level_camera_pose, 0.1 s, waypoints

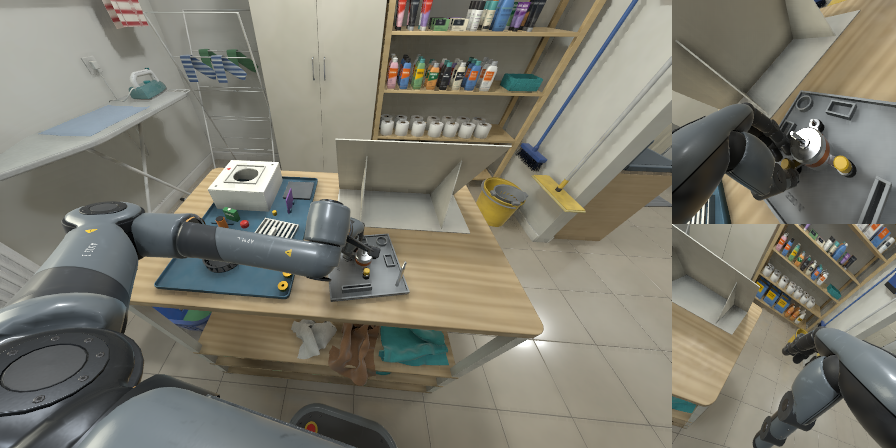R 488 140 133, 0 100 1, 25 -1 97, 96, tips 17 -13 122, 29 106 123, 6 107 125, -18 107 121. L 38 470 364, -2 100 -1, -39 -2 -92, 19, tips 17 -28 123, 25 -63 124, 6 -65 124, -13 -41 59. Base. Head 15 45. Camera 512, 0 71 70, 100 0 0
R622535283500600501525499597096t500500500i500500500m500500500r500500500 L510617341498600499461498408019t500500500i500500500m500500500r500500500 B500500500 E500500

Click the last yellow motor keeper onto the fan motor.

L510618341498600499460499408020i500498500m500499500r500501505
